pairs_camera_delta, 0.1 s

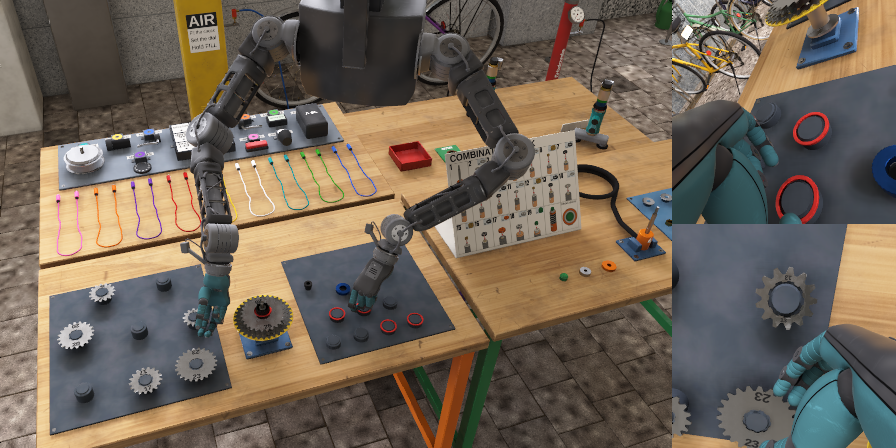R -325 252 1571, -19 86 -47, 5 49 87, 40, tips 15 19 124, 24 74 125, 6 74 125, -10 40 66. L 74 211 1708, -2 76 64, 60 -51 62, 29, tips 16 -16 107, 16 -77 107, 6 -43 74, -10 -40 66. Base. Camera 1303, 2 -76 -65

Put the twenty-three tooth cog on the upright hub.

R: position x=+0 y=+6 z=+4 grip=+1 thumb thumb_x=+0 thumb_y=+0 thumb_z=+0 index index_x=+0 index_y=+0 index_z=+0 middle middle_x=+0 middle_y=+0 middle_z=+0 ring ring_x=+0 ring_y=+0 ring_z=-1 | L: position x=+0 y=+4 z=+3 grip=+1 thumb thumb_x=+0 thumb_y=+0 thumb_z=+0 middle middle_x=+0 middle_y=+0 middle_z=+0 ring ring_x=+0 ring_y=+0 ring_z=+0 | base forward=+0 left=+0 turn_left=+0.0
